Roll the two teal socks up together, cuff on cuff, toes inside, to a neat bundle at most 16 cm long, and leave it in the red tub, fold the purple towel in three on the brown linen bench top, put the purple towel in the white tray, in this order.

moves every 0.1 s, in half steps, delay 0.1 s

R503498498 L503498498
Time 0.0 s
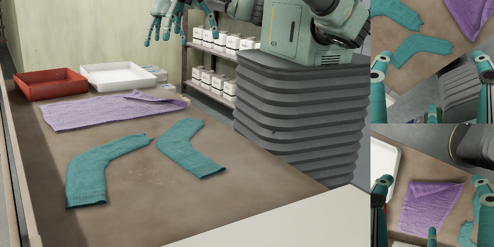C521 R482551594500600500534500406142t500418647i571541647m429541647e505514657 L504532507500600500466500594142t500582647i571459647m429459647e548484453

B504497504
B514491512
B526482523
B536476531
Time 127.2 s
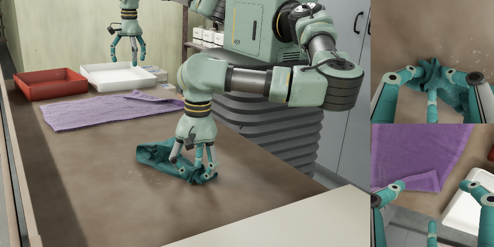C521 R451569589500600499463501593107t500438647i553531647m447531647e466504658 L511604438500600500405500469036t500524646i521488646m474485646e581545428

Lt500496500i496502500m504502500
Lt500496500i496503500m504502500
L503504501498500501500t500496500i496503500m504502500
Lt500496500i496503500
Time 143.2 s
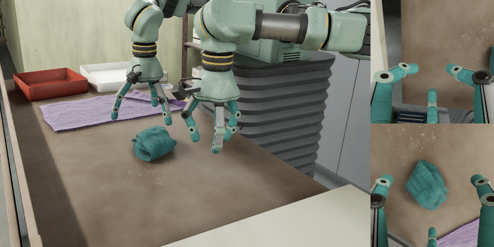C521 R478579473500600500426500567142t500418647i571541646m429541646e485512543 L518574421499600501408499539056t500536647i531482646m469482646e589519425

R517542523500512500500
R523566533500518500500
R523576533498518501500
R519580526500514500500
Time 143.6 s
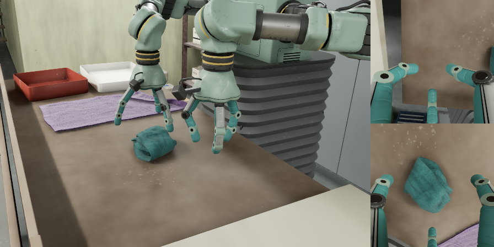C521 R480586475500600500430500571142t500418647i571541646m429541646e482515546 L518574420499600501408499539056t500536647i531482646m469482646e589519425

R513576518500508500500e492562503
R506562510500504500500e499554498
R503548505
R502526503
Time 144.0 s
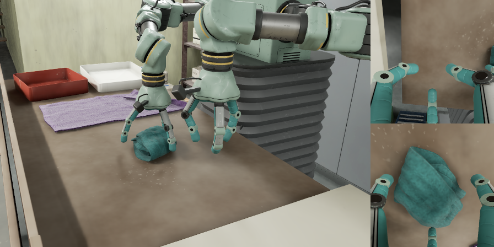C521 R483600479500600500435500576142t500418647i571541646m429541646e479524548 L518574420499600501408499539056t500536647i531482646m469482646e589519425

hold
hold
R500496504
hold
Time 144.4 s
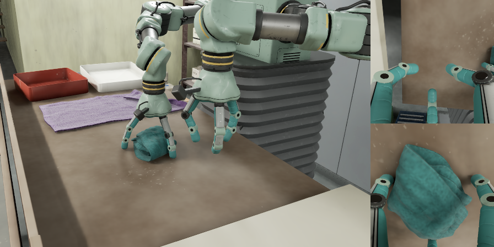C521 R483604479500600500435500576142t500418647i571541646m429541646e479527547 L518574420499600501408499539056t500536647i531482646m469482646e589519425

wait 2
Rt500509500i492496500m508495500
Rt500512500i489494500m511494500
Rt500511500i490494500m510494500
Rt500508500i490494500m510494500
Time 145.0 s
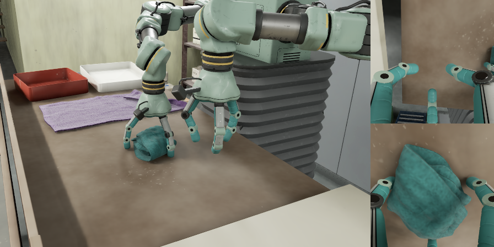C521 R483604479500600500435500576127t500428647i562536647m438536647e479526547 L518574420499600501408499539056t500536647i531482646m469482646e589519425

Rt500506500i490494500m510494500
Rt500505500i490494500m510494500
Rt500506499i490494500m510494500
Rt500507499i490494500m510494500
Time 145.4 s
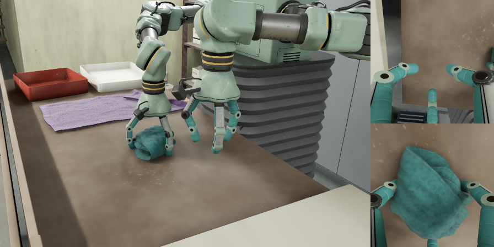C521 R483604479500600500435500576104t500436647i550529647m450529647e479526547 L518574420499600501408499539056t500536647i531482646m469482646e589519425

Rt500508500i490494500m510494500
Rt500509500i490494500m510494500
Rt500509500i490494500m510494500
Rt500509500i496498500m504498500
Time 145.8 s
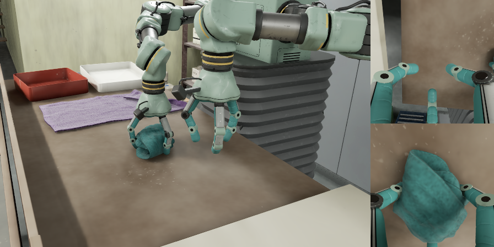C521 R483604479500600500435500576080t500446647i539523647m461522647e479526547 L518574420499600501408499539056t500536647i531482646m469482646e589519425

Rt500510500i495498500m504498500
Rt500512500i496498500
Rt500502500i495497499m505497499
Rt500505499i489493497m512493497
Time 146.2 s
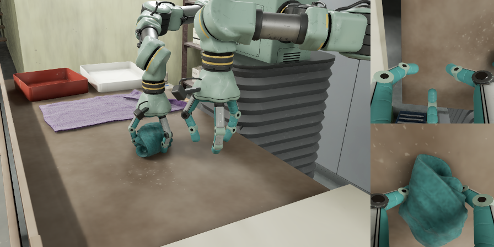C521 R483604479500600500435500576065t500458647i535520647m466520647e479526547 L518574420499600501408499539056t500536647i531482646m469482646e589519425

Rt500509498i483490495m517490495
Rt500511498i485491496m515492496
Rt500509499
Rt500504500i496498501m504498501
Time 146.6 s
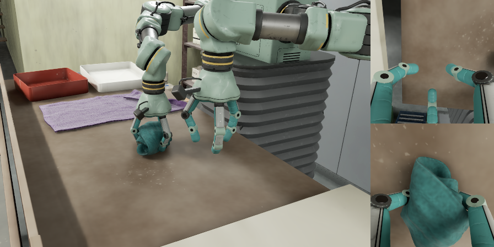C521 R483604479500600500435500576036t500466645i520511643m481511643e479526547 L518574420499600501408499539056t500536647i531482646m469482646e589519425

Ri499500502m501500502
Rt500500501i500500502m500500502
Ri500500501m500500501
Rm500500501
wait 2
R501476502i500500501m500501500 Lt500495500i496502500m504502500
R500450504499500503500
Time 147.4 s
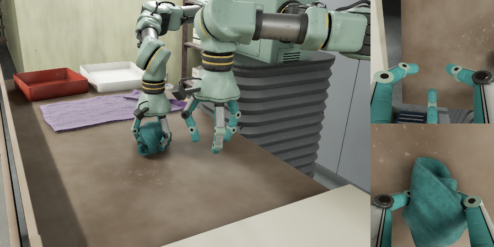C521 R483604479500600500435500576036t500467646i520512646m481511646e479526547 L518574420499600501408499539056t500536647i531482646m469482646e589519425

R499416506 Lt500495500i496502500
R496396512499502506500 Lt500498500i499501500m501501500
R480388529500502507500 Lt500494498i493504498m507504498
R464398551501502509500 Lt500498500i498501500m502501500
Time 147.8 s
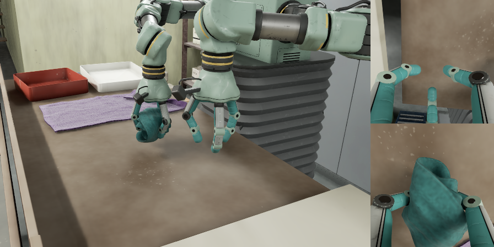C521 R482591479498600500435499576037t500468646i521512647m480512646e478517549 L518574420499600501408499539047t500530647i528484646m472484646e589519425

R443428574500502507500 Lt500494498i492504498m507504498
R429456590500502507500 Lt500503501i502499501m498499501
R420480598500502507500 Lt500503501m498499501
R419490601500502507500
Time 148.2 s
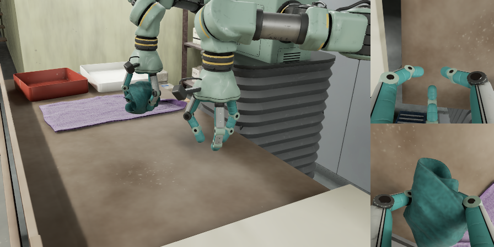C521 R473577491493600499436496577037t500468646i521512647m480512646e471505561 L519574420499600501408499539036t500526645i522487645m477487645e589519425

R421496600502500506500
R421494600502500506500
R421496600502502506500
R419496601500502507500
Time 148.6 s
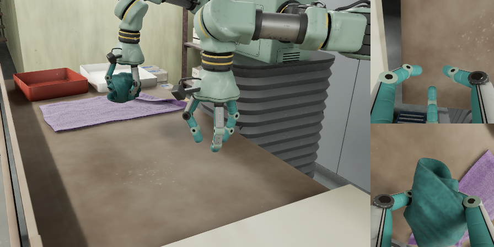C521 R457576509488599500437493577037t500468646i521512647m480512646e462502578 L518574421499600501408499539043t500530647i526485646m474485646e589519425

R419496601499502506500
R419494601500500507500
R419496601500502507500
R421496600500502507500 L502496506
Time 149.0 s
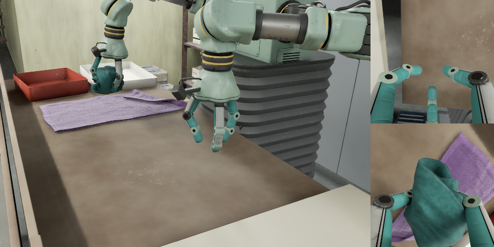C521 R442576527484599499438491578037t500468646i521512647m480512646e456500596 L518574421499600501408499539043t500530647i526485646m474485646e589519425

R421496600500502507500 L504498526500510500500
R419496601502500506500 L508502550500520500500
R419496601502500506500 L511504574500530500500
R419496601500502507500 L511504585500534500500
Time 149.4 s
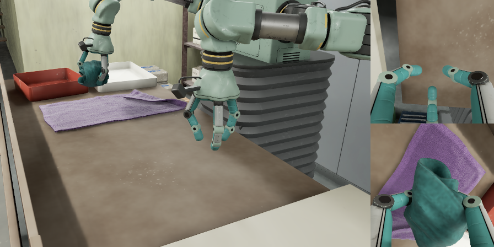C521 R426575545480598499439488578037t500468646i521512647m480512646e455500612 L519574424499600501410499544043t500530647i526485646m474485646e590519425

R420494598500502507500 L512504590500536500500
R419496601500502507500 L510506588500536500500
R418496599500502507500 L510506588500536500500
R419496601500502507500 L510506588500536500500
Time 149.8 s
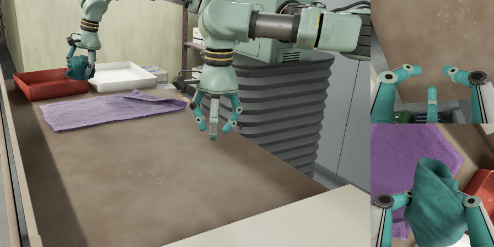C521 R411575563476597499440486579037t500468646i521512647m480512646e455502625 L521576440500600500422500563043t500530647i526485646m474485646e590520425

R421496600500500507500 L513504589500536500500
R421496600500500507500 L513506589500536500500
R420496598500502507500 L513506589500536500500
R420496598500502507500 L512506587500536500500
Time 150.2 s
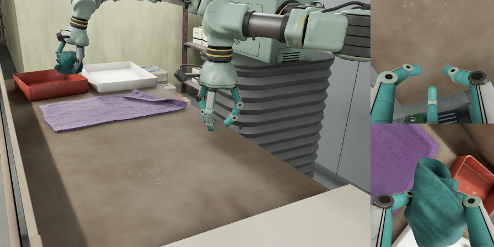C521 R395575581473596499441484579037t500468646i521512647m480512646e456505635 L523577456500600500439500579043t500530647i526485646m474485646e586520425

R421498597500502507500 L511506585502536499500
R425500595500500507500 L511506585502536499500
R432510583500500507500 L512506582500534500500
R442520570500500507500 L511504578500532500500
